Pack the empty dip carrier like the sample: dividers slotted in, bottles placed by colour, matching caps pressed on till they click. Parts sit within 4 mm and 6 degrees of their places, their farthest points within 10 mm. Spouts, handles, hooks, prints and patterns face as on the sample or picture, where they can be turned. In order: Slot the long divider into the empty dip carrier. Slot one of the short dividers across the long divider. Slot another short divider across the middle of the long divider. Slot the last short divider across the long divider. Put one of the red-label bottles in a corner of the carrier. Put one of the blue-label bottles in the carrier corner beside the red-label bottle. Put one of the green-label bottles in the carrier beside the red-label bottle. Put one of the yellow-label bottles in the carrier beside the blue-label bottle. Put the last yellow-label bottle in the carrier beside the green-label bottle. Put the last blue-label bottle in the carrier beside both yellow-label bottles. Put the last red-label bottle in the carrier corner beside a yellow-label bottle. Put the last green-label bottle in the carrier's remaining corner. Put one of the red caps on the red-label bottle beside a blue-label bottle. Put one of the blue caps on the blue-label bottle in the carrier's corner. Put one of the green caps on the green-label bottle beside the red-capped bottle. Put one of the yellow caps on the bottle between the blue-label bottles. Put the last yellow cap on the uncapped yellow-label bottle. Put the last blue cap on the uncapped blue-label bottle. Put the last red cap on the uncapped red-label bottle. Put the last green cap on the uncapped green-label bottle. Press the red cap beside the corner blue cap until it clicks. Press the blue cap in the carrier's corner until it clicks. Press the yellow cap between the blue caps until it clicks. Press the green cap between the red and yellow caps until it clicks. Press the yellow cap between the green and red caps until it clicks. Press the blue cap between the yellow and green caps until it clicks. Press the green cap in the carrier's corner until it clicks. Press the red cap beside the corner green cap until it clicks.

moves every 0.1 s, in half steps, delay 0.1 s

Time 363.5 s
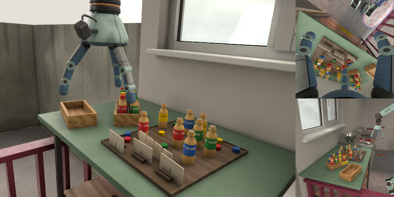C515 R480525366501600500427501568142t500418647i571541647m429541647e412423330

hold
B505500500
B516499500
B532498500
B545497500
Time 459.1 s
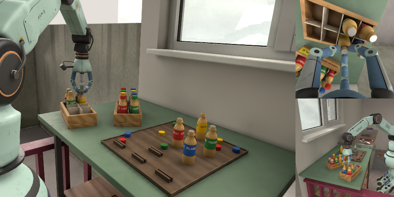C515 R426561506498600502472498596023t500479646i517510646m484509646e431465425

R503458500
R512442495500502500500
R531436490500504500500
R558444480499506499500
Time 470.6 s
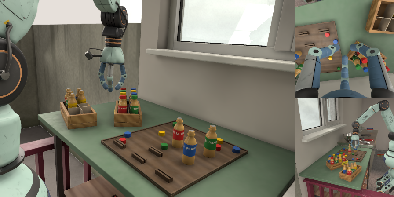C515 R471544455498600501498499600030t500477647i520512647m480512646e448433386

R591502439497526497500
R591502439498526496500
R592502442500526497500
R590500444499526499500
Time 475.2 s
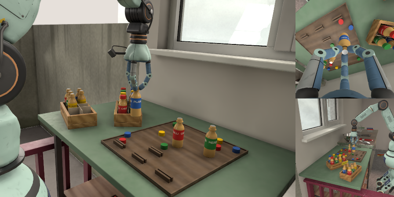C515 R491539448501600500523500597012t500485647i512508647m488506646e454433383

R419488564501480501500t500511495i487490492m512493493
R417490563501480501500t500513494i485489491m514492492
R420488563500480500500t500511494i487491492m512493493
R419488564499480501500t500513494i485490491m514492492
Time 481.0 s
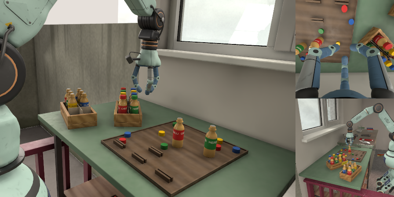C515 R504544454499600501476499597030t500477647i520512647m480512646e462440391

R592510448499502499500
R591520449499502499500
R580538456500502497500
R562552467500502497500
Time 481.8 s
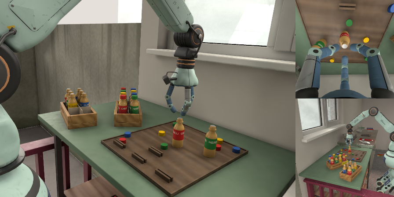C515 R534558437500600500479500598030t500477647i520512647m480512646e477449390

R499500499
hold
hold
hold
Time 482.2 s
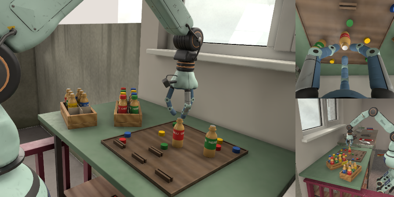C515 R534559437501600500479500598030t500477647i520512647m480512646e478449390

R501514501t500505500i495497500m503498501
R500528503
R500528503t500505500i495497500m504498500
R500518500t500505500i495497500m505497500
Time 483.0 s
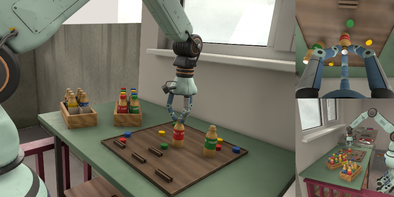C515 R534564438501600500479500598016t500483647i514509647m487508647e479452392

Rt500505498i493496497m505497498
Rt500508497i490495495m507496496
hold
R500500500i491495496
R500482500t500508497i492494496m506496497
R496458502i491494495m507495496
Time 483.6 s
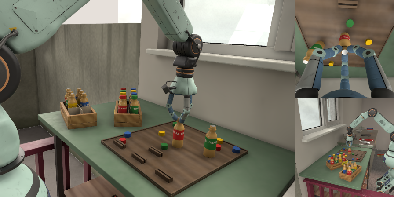C515 R534564438501600500479500598013t500484647i513508647m489507646e479452392

R478434507t500509496i489493494m509494495
R457424515t500510495i488492493m510494494
R435432525500502500500t500511495i488491493m511493494
R420448530t500512494i487491492m512493493
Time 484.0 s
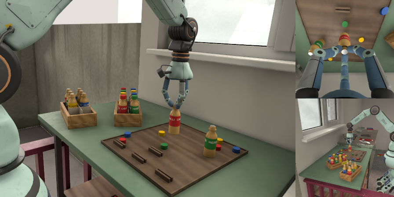C515 R528550440501600500479500598013t500484647i512508647m489507646e473445389

R408464534499502501500
R406476534499504501500t500513494i486490492m513492493
R404482535t500514493i484489490m515491491
R403484537501502501500t500515492i483488489m516490490
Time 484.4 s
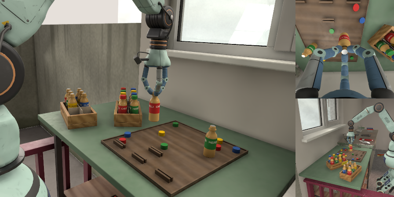C515 R508542447501600500481500598012t500485647i512508646m489507646e462438387

R401486536501504501500t500514493i484489490m514491491
R404486535t500515492i483488489m516490490
R404486535499502501500t500514493i484489490m514491491
R401486536499504501500t500515492i483488489m516490490
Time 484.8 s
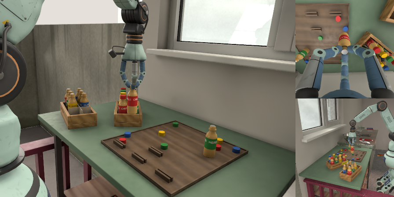C515 R487539455502600500483500599012t500485646i512508646m489506646e453435387

R401488536t500512494i487490492m511493493
R404486535501502501500t500513494i486489492m513492492
R404486535501504501500t500515493i484488490m515491491
R401486536t500516492i482487488m517489489
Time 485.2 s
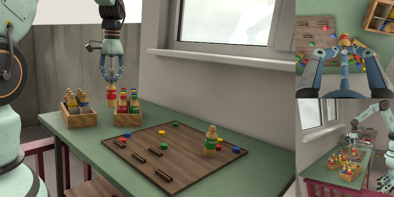C515 R465536463502600500486500599012t500485647i512507647m489507646e446434388

R404486535500502503500t500512494i487490492m511493493
R404488535500502503500t500513493i486489491m513491492
R403496537499504501500t500512494i488490492m511493493
R404506535t500513494i487489492m512492493
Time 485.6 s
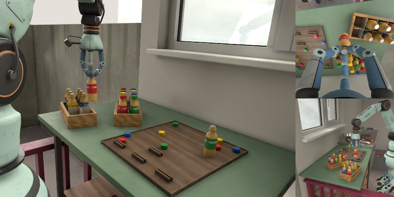C515 R444534471501600500488500599012t500485647i513507647m489506646e440434392

R420524530501502501500t500512494i488490492m511493493
R438540522501502501500t500514493i486489491m513491492
R462548512t500515492i484488490m515490491
R483546507t500514493i486489491m513491492
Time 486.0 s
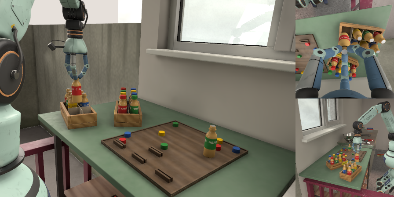C515 R428540477501600500490500600012t500485647i513507647m489506646e434438399

R496528502t500512494i488490493m511493494
hold
hold
Rm511492493
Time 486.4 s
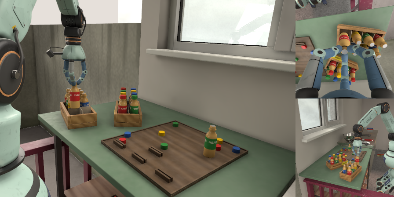C515 R427545477501600500490500600012t500485647i513507647m489507646e433440402

hold
R501506501503500503500
R503514500505500507500
R501528499
R500542500
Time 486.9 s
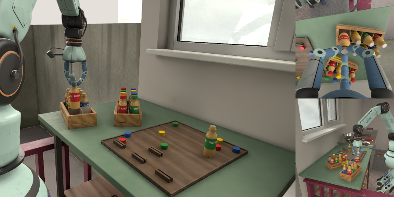C515 R427546478498600502490498599012t500485647i513507647m489506646e434440402

R499552501
R500556500
R501544499
R500528500
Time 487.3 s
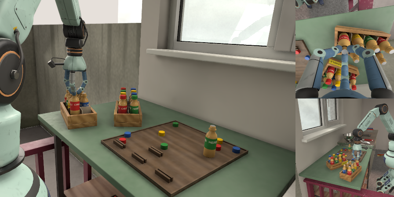C515 R427557478498600502490498599012t500485647i513507647m489506646e434444406

R500512500
hold
hold
hold
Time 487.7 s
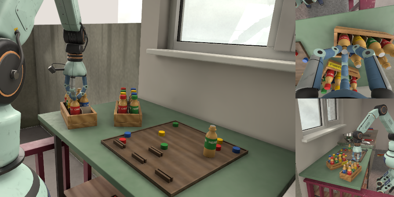C515 R427561478498600502490498599013t500484647i513507647m489506646e434445408

Rt500506497i494495496m505496497
R500502500t500501500i499500500m501500500
Rt500498500i502501500m498501500
Rt500496500i504502500m496502500
R500500500t500492500i507504500m492504500
R500492500t500492500i507504500m492504500
R500476500t500496500i504502500
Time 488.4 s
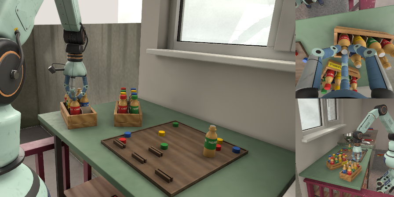C515 R427561478498600502490498599021t500480647i516509647m485508646e434445408

R503460500m498502501
R514444496500502500500t500502500
R529436488500506500500
R558444477500510500500
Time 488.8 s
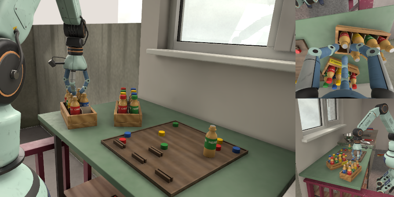C515 R428553477498600502491498600031t500476647i521511647m480512647e435442404

R582460465499512499500
R597476460497514500500
R600490460497514500500
R602498460499514499500
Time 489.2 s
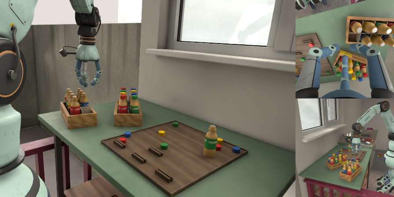C515 R444543470498600502499498600030t500477647i521511647m480512647e440436395

R601502459500514497500
R602502457499514499500
R602502460499514499500
R602502460499516499500
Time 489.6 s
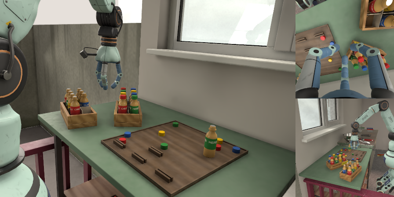C515 R467543461498600502510499600030t500477647i521511647m480512647e447435390

R601502459499516499500
R601502459500514497500
R601502459500514497500
R600502460499514499500
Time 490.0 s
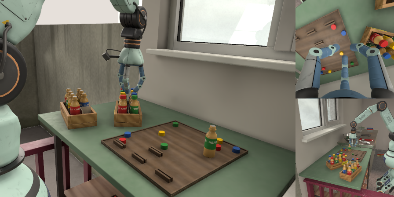C515 R489544452498600502521499598030t500477647i521511647m480512647e454435387

R602502460499514499500
R602502460499516499500
R601502459500516497500
R602502457500514497500
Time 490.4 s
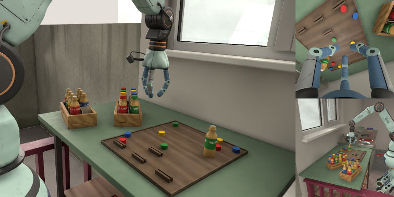C515 R511544443498600501532499595030t500477647i521511647m480512647e463438386

R601502459499514499500
R602502460499514499500
R602504460500514497500
R600510460500514497500
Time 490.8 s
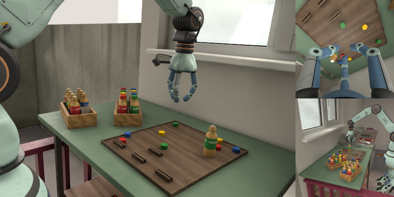C515 R533544434499600501542500591030t500477647i521511647m480512647e473443385

R598520462500514497500
R587536465499514499500
R571552472499512499500
R542556483
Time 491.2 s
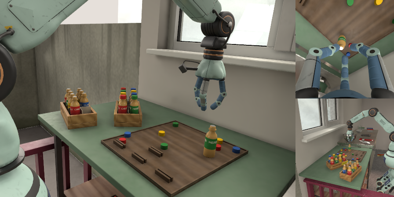C515 R554549425500600501551500586030t500477647i521511647m480512647e486452384

R517550493500502497500
R503528497
R500510500
hold
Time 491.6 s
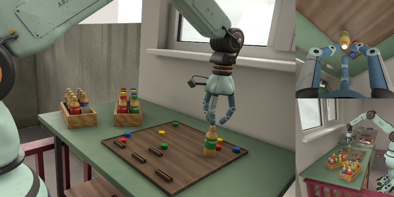C515 R560558423500600500554500584030t500477647i521511647m480512647e491458385

R500500500
R499502499t500506500i495497500m505496500
R499516499
R499528499t500506500i495497500m506496500
R500526500t500506499i495497499m506497499
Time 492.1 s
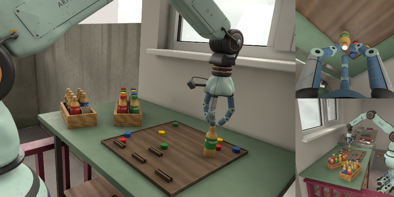C515 R560560423501600500554499584023t500481647i518510647m483510647e491459385

R500518500t500506499i495497499m506497499
Rt500501500i499500500m506497500
Rt500503499i496498498m504497498
Rt500508495i488494493m511493493
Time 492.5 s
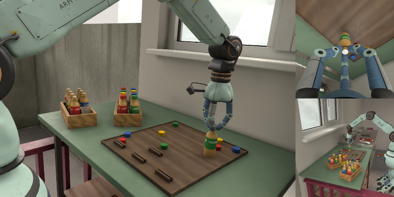C515 R560564423501600500554499584015t500485647i515508647m488507647e492460386

Rt500515492i481490489m517490488
Rt500515492i480489489m518490488
hold
R500504500i481490489
R500500500
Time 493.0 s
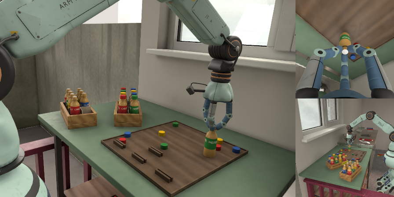C515 R560564423501600501554499584012t500486646i514507646m489506646e492460386

R499480501
R493454505t500512494i484491491m515492491
R475430513500494500500t500510495i487492493m512494493
R453422523500490500500
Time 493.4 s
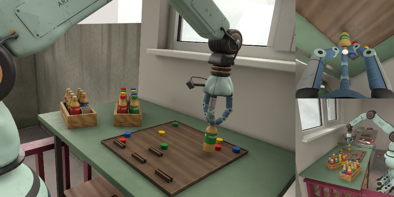C515 R559557423501600500553499585012t500486646i514508646m489506646e491458385

R430434534500486500500
R415452542500484500500t500511495i486492492m513493492
R405470547499482501500
R402480550499482501500t500512494i484490491m515492491
